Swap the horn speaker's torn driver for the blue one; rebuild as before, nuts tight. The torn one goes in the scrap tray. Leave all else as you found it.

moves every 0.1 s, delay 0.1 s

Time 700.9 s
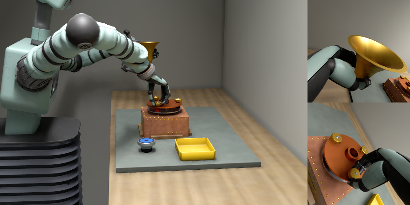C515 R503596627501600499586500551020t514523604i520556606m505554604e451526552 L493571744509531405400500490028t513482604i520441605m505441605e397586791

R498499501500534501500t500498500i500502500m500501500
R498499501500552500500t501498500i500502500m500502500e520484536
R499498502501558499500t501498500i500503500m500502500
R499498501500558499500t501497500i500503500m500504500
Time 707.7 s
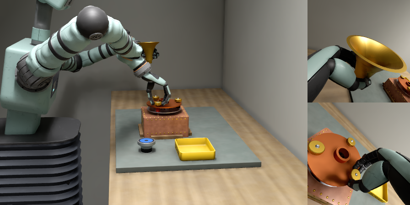C515 R503596627500600500597500474024t512520604i520557605m505557605e458520568 L493571744509531405400500490028t513482604i520441605m505440605e397586791

R499499500500558500500m500502500
R499499499500557500500i500502500
R498499499499557500500i500502500m500501500
R498499499499557500500
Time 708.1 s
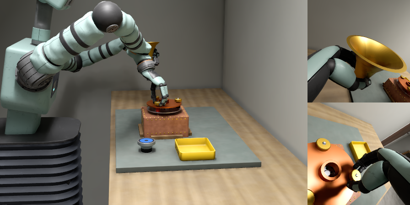C515 R503596627500600501542501409029t512518604i520560605m505560605e466519587 L493571744509531405400500490028t513482604i520441605m505440605e397586791

R499499499499557500500m500501500
R499499499500557500500 Lt501487498i498508498m501506499
R499499499500556500500
R499499498500556500500
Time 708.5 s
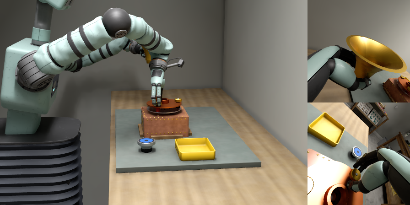C515 R503596628500600500456500410030t513518604i520561605m505560605e471526595 L493572744509531405400500490028t513482604i520441605m506441605e397586791

R499499498500556500500
R499499498500556500500
R499499498500556499500
R499500498500556499500
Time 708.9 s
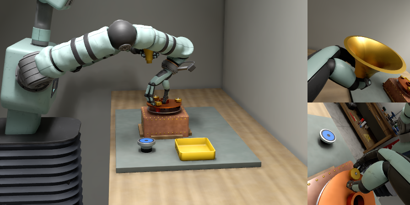C515 R503596628500600499403500475030t513518604i520561605m505560605e474536587 L493572744509531405400500490028t513482605i519441605m506441606e397586791

R498500498501556500500
R498499498501556500500
R499499498501556499500
R498499498501557499500
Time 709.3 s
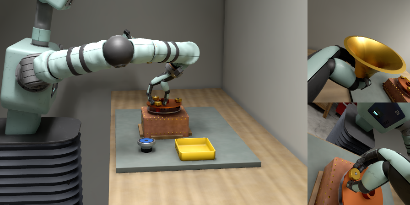C515 R503596627500600499418500557030t513518604i520561605m505560605e470545568 L493571744509531405400500490028t513482605i519441605m506441606e397586791

R498498499501557499500
R498498499501557499500
R498499499501557499500e471491468
R498498500501555499500
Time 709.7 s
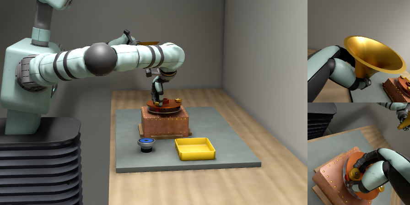C515 R503596627499600499492501600030t513518604i520561605m505560605e458545551 L493571744509531405400500490028t513482605i519441605m506441606e397586791

R498497501501551498500t500502500i500498500m500499501
R499499501501533499500t500505500i500495500m500497501
hold
Rt500504500i500495500m500495500
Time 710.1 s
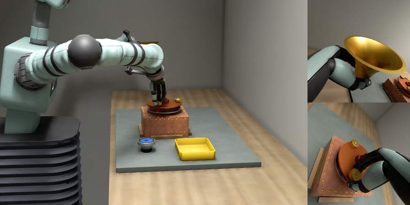C515 R503596627500600500541500591023t513521604i520557605m506557605e453540547 L493572744509531405400500490028t513482605i519441605m506441606e397586791

R498498500500496500500t500502500i500499500m500499500
R498498499500478500500t501510498i499496499m500496499
R499499499500457500500t502517495i499493498m499493497
R499499500500447500500t502518494i498490497m499492496
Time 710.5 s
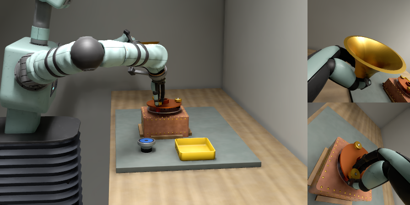C515 R503596627500600499508501600019t513524604i520557605m505555605e456543549 L493571744509531405400501490028t513482605i519441605m506441606e397586791

R499499500500444500500t501518494i498488496m499490496
R499498500500442500500
R499498500500442500500
R499498500500443500500t500518494
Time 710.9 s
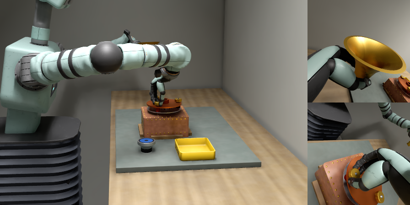C515 R503596627500600500429500571018t514525604i520556605m504554605e468546564 L493572744509531405400500490028t513482605i519441605m506441606e397586791

R499498500500443499500
R499498499499443499500
R499498499499443499500
R499498500499442499500
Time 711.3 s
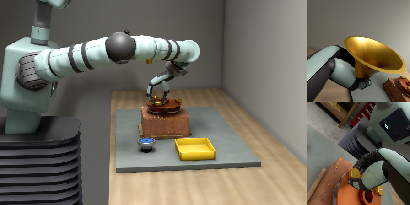C515 R503596627499600501400500492018t514525604i520556605m504554605e474539583 L493571744509531405400500490028t513482605i519441605m506441606e397586791

R499498499499442499500t499518494m501492497
R499498499499442499500
R499498499499442499500 Lt502486497m499506498
R499498498499442499500
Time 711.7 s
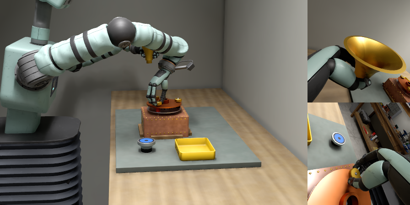C515 R502596628499600501442500419018t514525604i520556605m505554605e472528594 L493571744509531405400500490028t513482605i519441605m506441606e397586791

R500498498500442499500
R500498498500442499500
R500498499500443499500
R500498499500444499500
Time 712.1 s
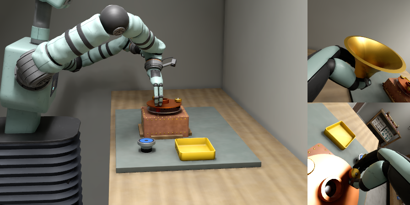C515 R502596627500600500526500404018t512525604i520556605m505555605e467520590 L493571744509531405400501490028t513482605i519441605m505441605e397586791

R500498499500444500500
R499498499500443500500
R499498499501443500500
R500498498501444500500
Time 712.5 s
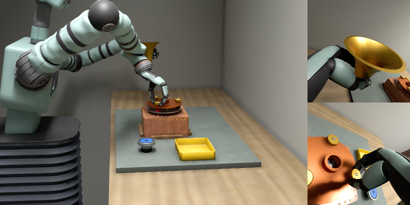C515 R502596627500600499591500458018t511524604i520555605m505555605e460518573 L493571744509531405400500490028t513482605i519441605m505441605e397586791

R499498499501444500500
R499498499500444500500t502518494i499491497
R500498499500446500500 Li500507499
R500498499501465500500
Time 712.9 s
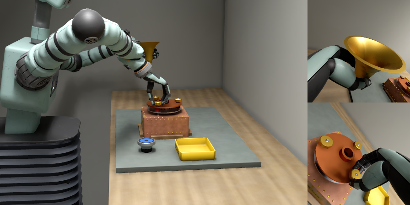C515 R502596627500600499591501541018t511524604i520555605m505555605e452525554 L493571744509531405400500490028t513482605i519441605m505441605e397586791

hold
R500498500501499500500
hold
Rt502514496i499493499m500494498
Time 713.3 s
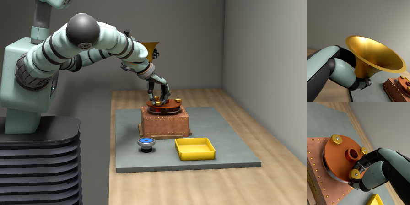C515 R502596627500600500586500551018t511524604i520555605m505554605e451526552 L493571744509531405400500490028t513482605i520441606m505441605e397586791

R499498500500500500500t501505499i500497500m500498499
R499498500500502500500t500499500i500501500m500501500
R499498500500522501500m500501500
R499498500500545501500t500499500i500502500m500502500
R499498500500555500500t500498500i500502500m500502500e521483541
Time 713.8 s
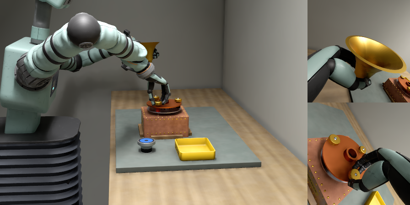C515 R502596627499600500595501530022t511522604i520556605m506556605e454524557 L493571744509531405400500490028t513482605i520441606m505441605e397586791

R499498501500558499500t500496500i500504500m500504500
R499498500499558499500i500502500
R499498499499558499500
R499499499499558500500t501499500i500501500
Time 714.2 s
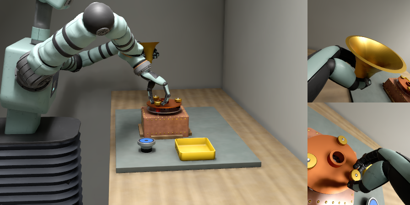C515 R503595627500600500585500447029t511518604i521559605m506560605e462518578 L493572744509531405400500490028t513482605i520441606m505441605e397586791

R499499499500558500500m500501500
R499499499500557500500
R499499499499556500500t501500500i499501500
R499499499499557500500
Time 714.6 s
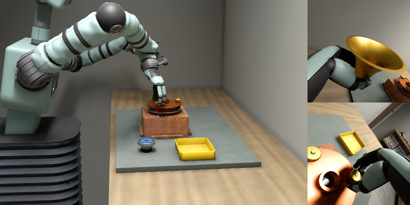C515 R503595627500600500512500401030t512518604i521560605m506561605e468522593 L493571744509531405400500490028t513482605i520441606m505441605e397586791

R499499499500557500500
R499499499501556500500
R499499498500555500500
R498500497500556500500
